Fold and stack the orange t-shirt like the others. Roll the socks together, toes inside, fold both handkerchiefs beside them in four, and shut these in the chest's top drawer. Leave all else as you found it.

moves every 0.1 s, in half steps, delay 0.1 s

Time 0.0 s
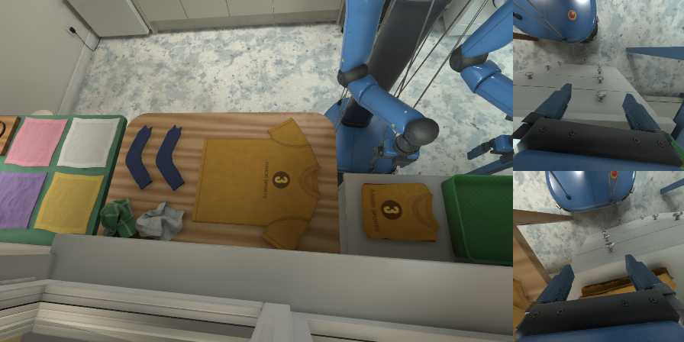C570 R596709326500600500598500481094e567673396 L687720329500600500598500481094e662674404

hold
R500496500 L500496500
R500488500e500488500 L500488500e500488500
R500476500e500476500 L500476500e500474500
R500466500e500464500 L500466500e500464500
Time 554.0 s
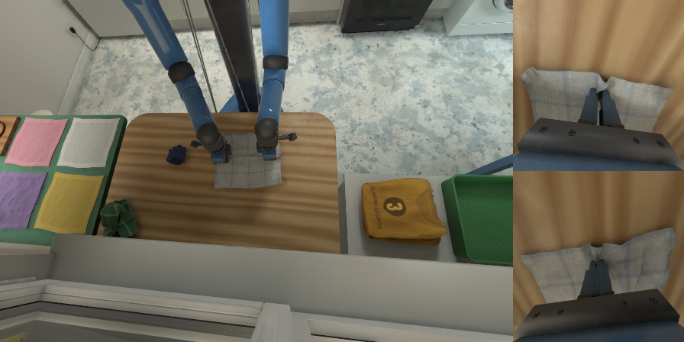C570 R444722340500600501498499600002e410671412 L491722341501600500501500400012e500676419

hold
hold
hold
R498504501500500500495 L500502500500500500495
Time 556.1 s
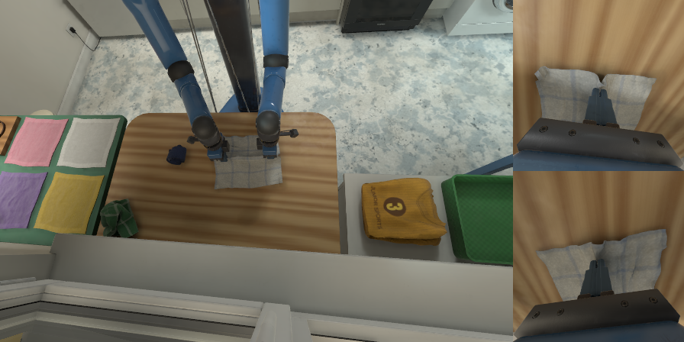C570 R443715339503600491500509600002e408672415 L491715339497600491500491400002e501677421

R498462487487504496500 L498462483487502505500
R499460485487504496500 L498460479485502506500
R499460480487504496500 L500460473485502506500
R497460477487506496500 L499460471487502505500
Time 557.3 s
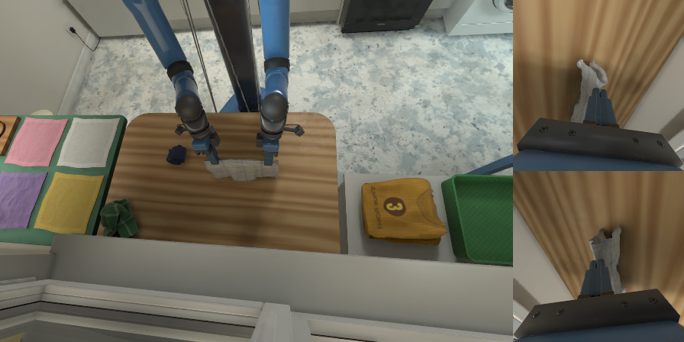C570 R442691326510591460512538592002e408672415 L490691322485592463498462407002e501675414

R500492496 L499492494498500501500
hold
hold
hold
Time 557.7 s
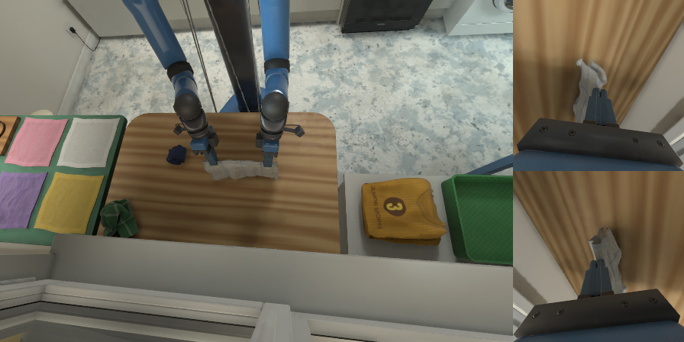C570 R442689324509591459513540591002e408672414 L490689321484591461498460408002e501675413

hold
hold
hold
hold
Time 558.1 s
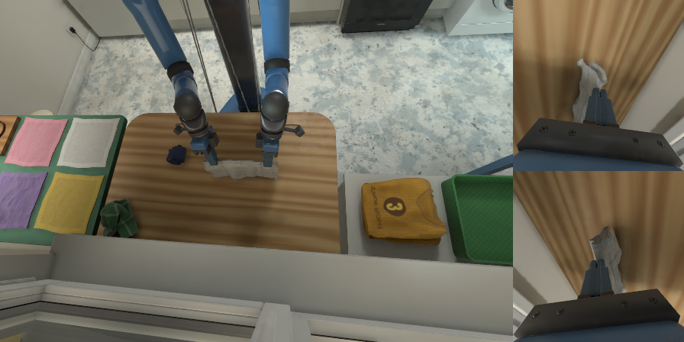C570 R442689324509591459513540591002e408672414 L490689321484591461498460408002e501675413

hold
hold
hold
hold
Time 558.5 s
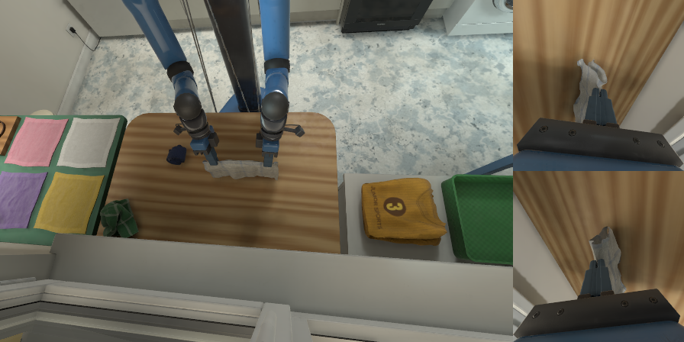C570 R442689324509591459513540591002e408672414 L490689321484591461498460408002e501675413

hold
hold
hold
hold
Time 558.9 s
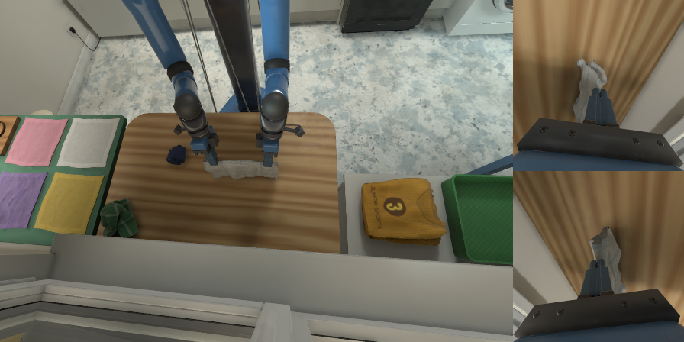C570 R442689324509591459513540591002e408672414 L490689321484591461498460408002e501675413

hold
R500504504 L501502506
R499508512 L502508513497500499500
R501512520497500499500 L503512519
R502516526496500500500 L502516526496500500500
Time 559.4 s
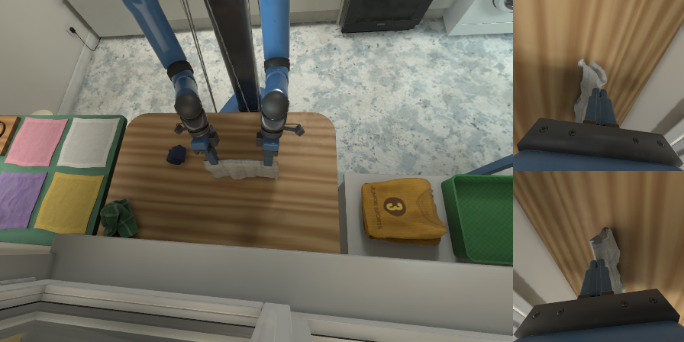C570 R442690326509590458513540591002e408672415 L490690322484590460498459409002e501676415

R502520530494500501500 L502520530494500501500
R501524533494502501500 L504524534496498500500
R502528535495502503500 L504526534495498498500
R501530533495500503500 L501530533494500496500
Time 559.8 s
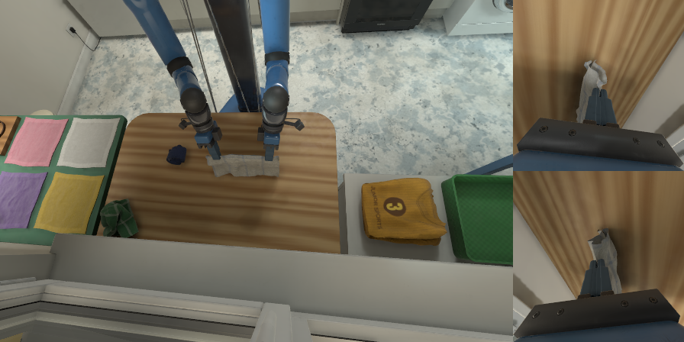C570 R443695333508589454514544589002e405675423 L491695329484589457499456410002e502677425

R501532533495500503500 L501532533492500497500
R501532533493500504500 L504532534492500497500
R501532533493500504500 L504532534494500496500
R501532533495502503500 L501532533494498496500
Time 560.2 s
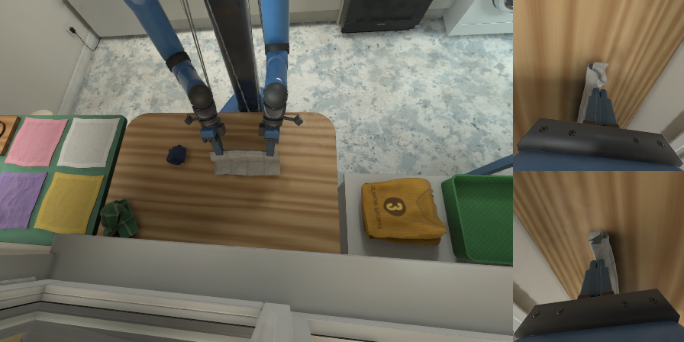C570 R443702340506587450512549587002e401677433 L491702336486587452498452413002e502678438

R504532534496502505500 L501532533494498496500
R503532532494500505500 L504532534495500498500
R501532533493500504500 L504532534493500499500
R502532535495500503500 L503532532492500497500
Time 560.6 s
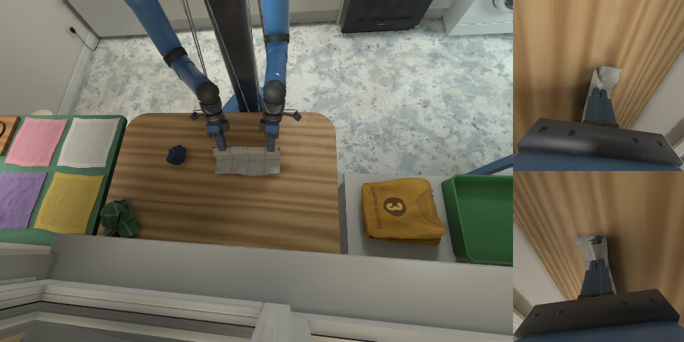C570 R444709347503585447511553584002e397678440 L492709344488585448497448415002e503677450

R503530532496500505500 L501530533494500496500
R502530530 L503530532495498496500
R501526529497500504500 L503526528497498495500
R501522524500500504500 L501522524500500496500
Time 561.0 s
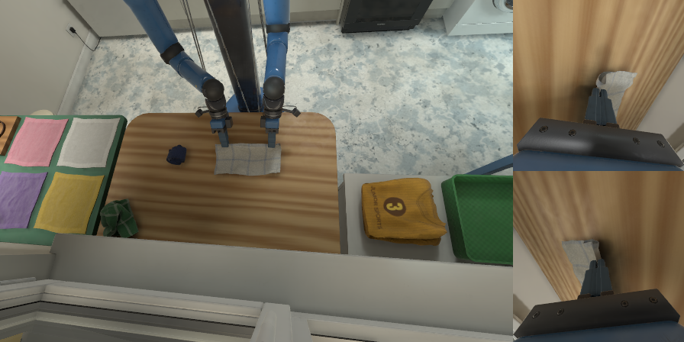C570 R444716354501583444510555583002e393678446 L493716351491583445496444417002e504674462

R502516517 L503516519
R500512513501500502500 L502512513
R500508509 L499506507499500498500
L499502503
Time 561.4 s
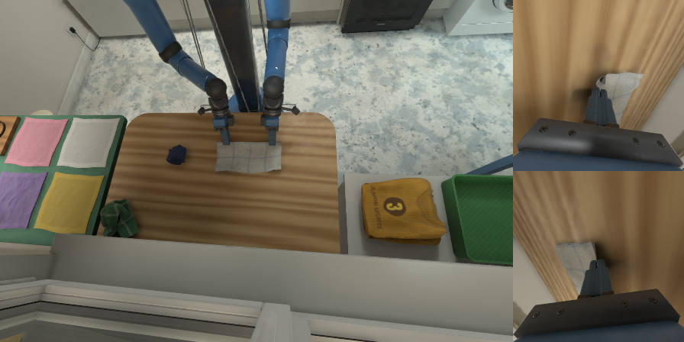C570 R445719358499583444509556583002e391678448 L493719354492583445495444417002e505672466

hold
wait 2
R500498500500500500512 L500500500500500500512
hold
hold
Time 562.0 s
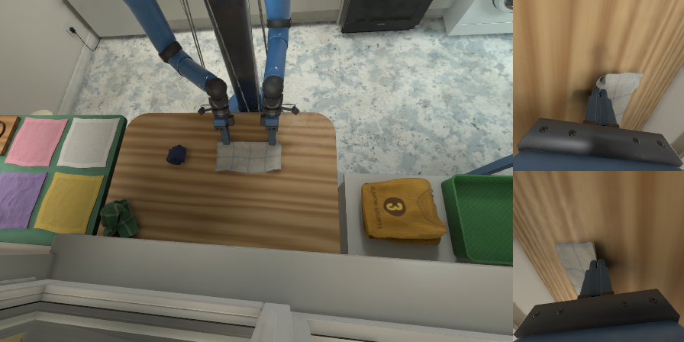C570 R445719358499583444509555583002e390678448 L493719355493583445495444417002e505672467

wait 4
L500498500
hold
hold
hold
R499496503 L501496502502500499500
R501490506501500502503 L501490506503500501503
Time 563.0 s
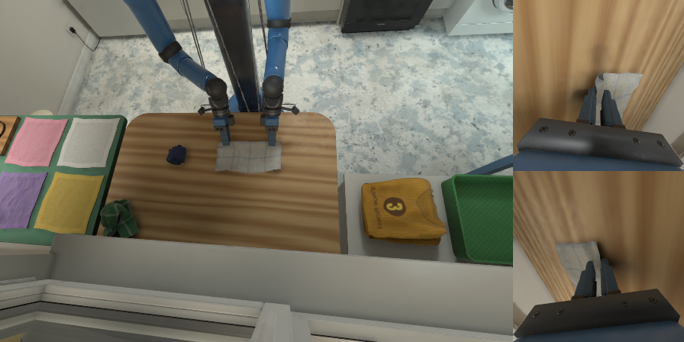C570 R445719358499583444509556583014e390678448 L493719355493583444495444417014e505672467

R501486511504500500500 L501484511503500501500
R500482513506500499500 L500482513504500500500
R498478514506500499500 L498480514506500499500
R496476513506500499503 L498480514509500500503
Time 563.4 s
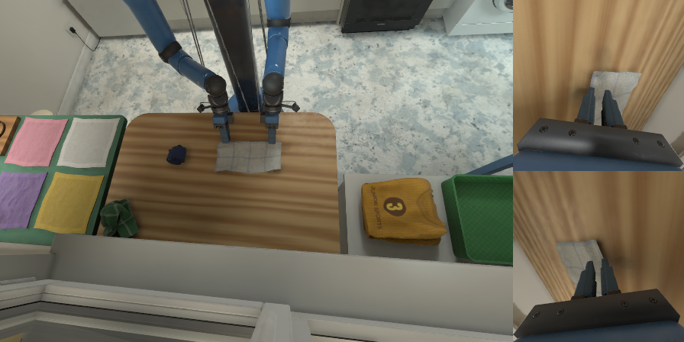C570 R445717360499585447509553584017e390678448 L493716357493584447495446416017e505672467

R488478508507506496500 L496482509510492502500
R483480502508512494500 L492484502511482503500
R475480495507516492500 L487486496510474506500
R470482490508518489505 L485490492511470508505
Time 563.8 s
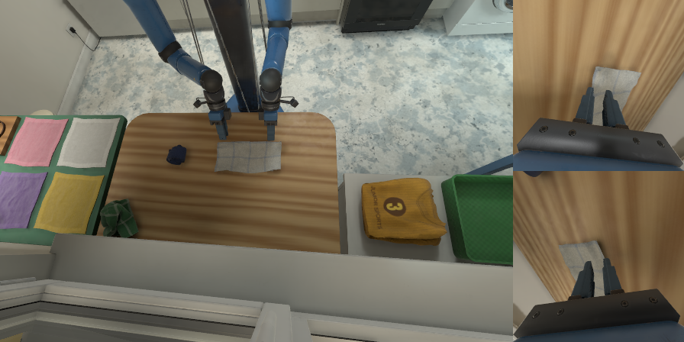C570 R443712362499587451514549586020e391678448 L492712359495588452501452412020e506673465

R468484490508520489500 L483492489511470508500
R467484488506520490503 L481494489511470508503
R467484488506520490500 L481494489513470507500
R467484488508520489500 L481494489513470507500
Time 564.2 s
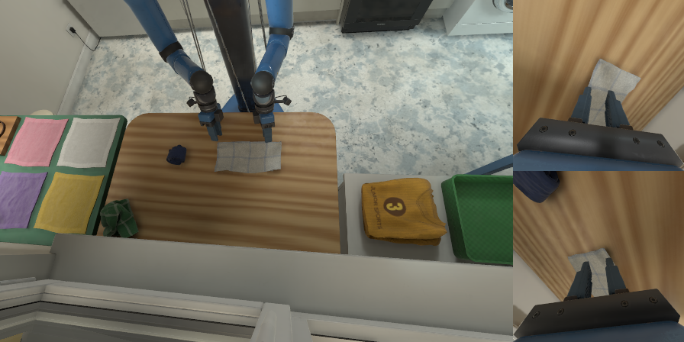C570 R436708360500590456530542586028e392678448 L488710357500591459524460412028e507675456

R466484486508520489500 L481494489511470508500
R467486488506518490505 L481492489511470508505
R469484487506518490500 L481492489511470508500
R469482487506520490500 L481494489511470508500
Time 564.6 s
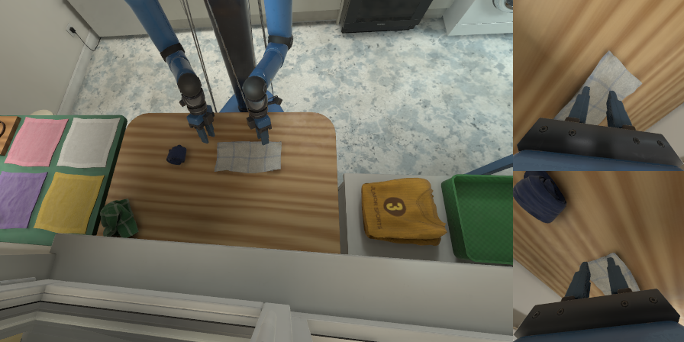C570 R428705357501592461545534582033e393678447 L484709354503594467546470417033e506677446

R467484488508520489500 L481494489511470508500
R467486488509520491505 L481492489511470508505
R467484488507520492500 L481492489511470508500
R467482488506518490500 L479494490513470507500
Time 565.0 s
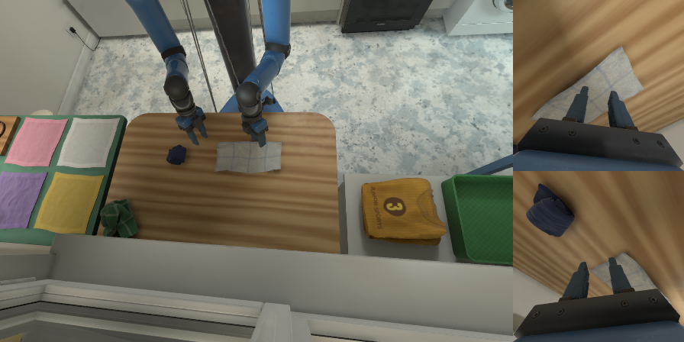C570 R421701354503594466560525576038e395678443 L480707352504597476566479428038e503678437

R465482484505520488500 L479494490511470508500
R463482481505522488505 L480494488509470509503
R462482479501524488500 L482498487506470508500
R460480475498528487500 L484500486504468507500
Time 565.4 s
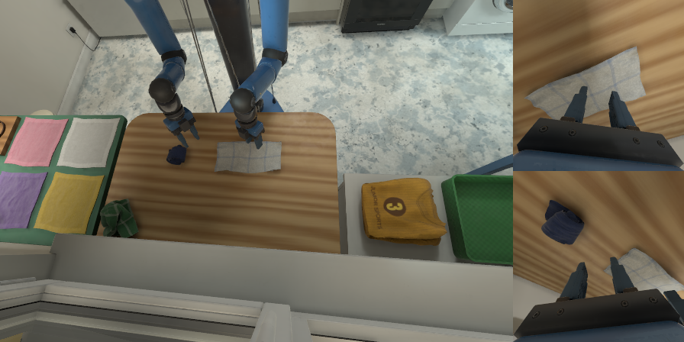C570 R413697351506595469573517567043e396678439 L475706350503599485582489444041e499678428

R455478474497530486500 L484500486503468505500
R454478472495528487505 L481502485503468505500
R456478471495528487500 L481502485501468506500
R457480473495530487500 L484502486501468506503
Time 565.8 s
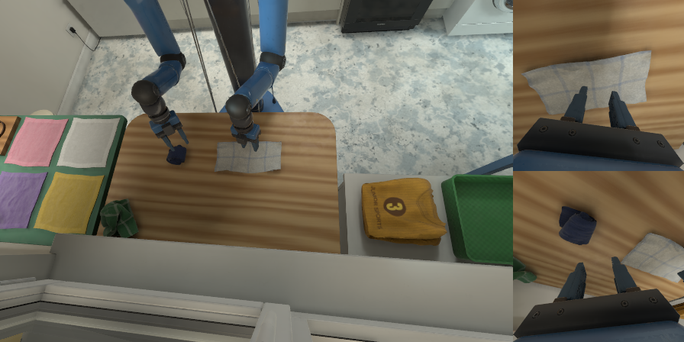C570 R404693345509593465587509549048e395677435 L472707346502599488594494466041e497677423

R460480475495526487500 L487502489501472506500
R467482479496522488500 L488502490503476505500
R476488483498516492500 L491500491502482504500
R483492489498510496503 L495500494501490502500
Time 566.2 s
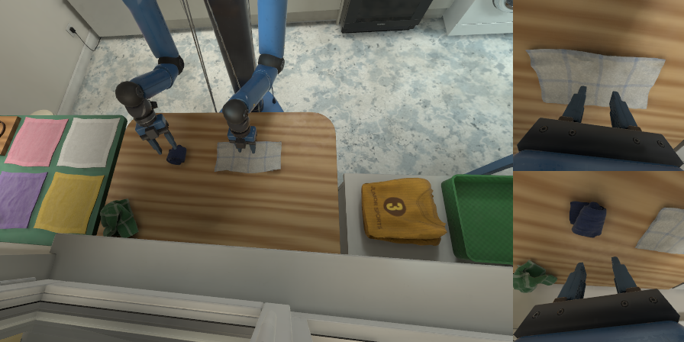C570 R395688340512591461595501531048e394677431 L468707344500599490599499487044e496676420

R490494494 L496500497
hold
hold
hold
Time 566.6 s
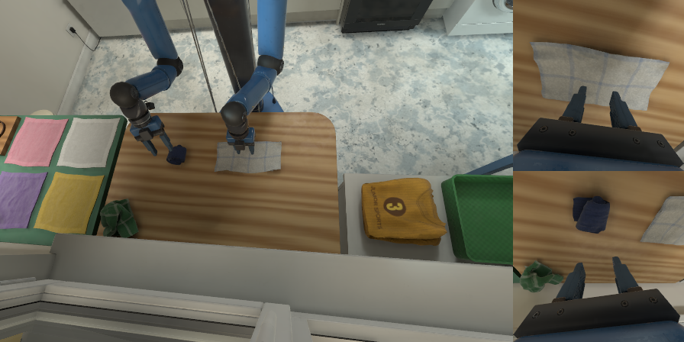C570 R393687338511591459596500527051e393677429 L467707343499600490600500491044e495676418

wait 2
L501504502
L501508502503498501500
L501516502504498500500
L502522499506498499500
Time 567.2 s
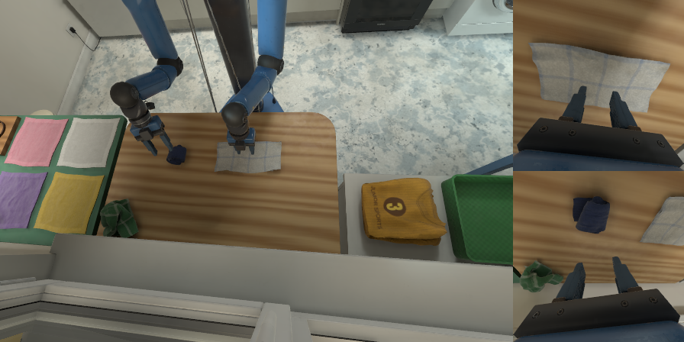C570 R393687338511591459596500527051e393677429 L468709343499600491600500492044e495676418

L502530499511498499500
L501534502511498499500
L501532502509498500500
L500526500
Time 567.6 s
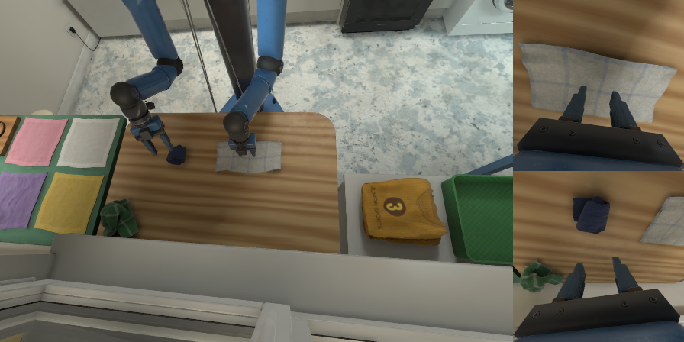C570 R393687338511591459596500527051e393677429 L468716343500600499600500493044e495676417

L500522500
L501520502
L500516500500500500500
L500512500
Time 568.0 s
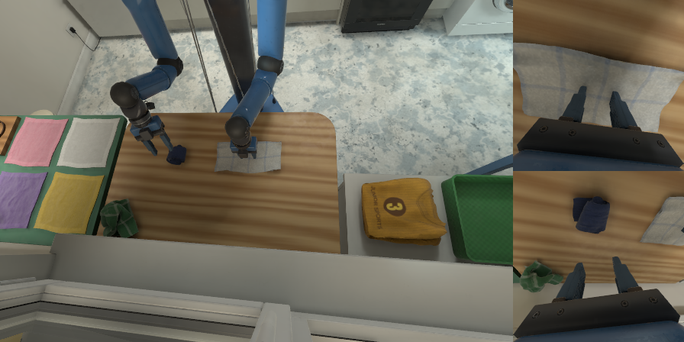C570 R393687338511591459596500527051e393677429 L468720343500600500600500494044e495676417

L500508500
L500504500
hold
hold
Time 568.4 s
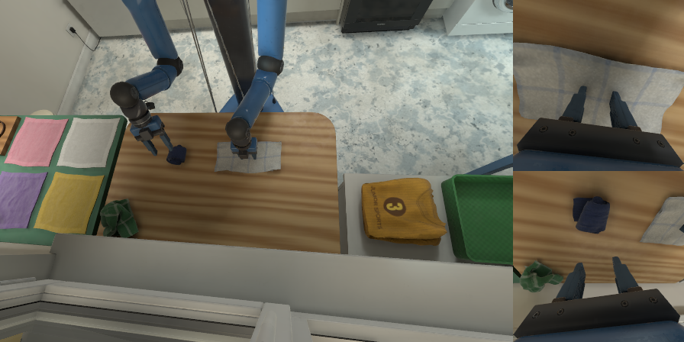C570 R393687338511591459596500527051e393677429 L468722343500600500600500494044e495676417

L500502500500500500494
hold
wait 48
L500502500500500500494
hold
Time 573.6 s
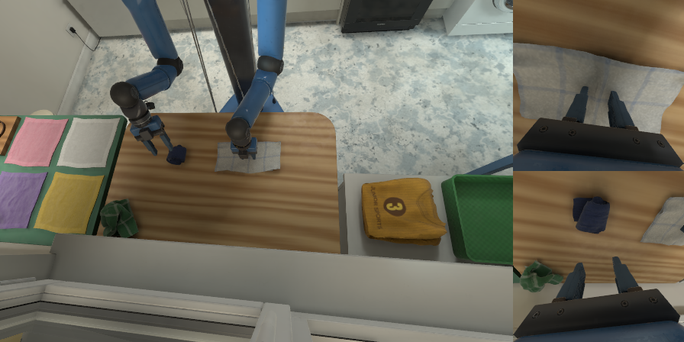C570 R393687338511591459596500527051e393677429 L468722343500600500600500494038e495676417

L500502500500500500494
L500502500500500500497
hold
hold
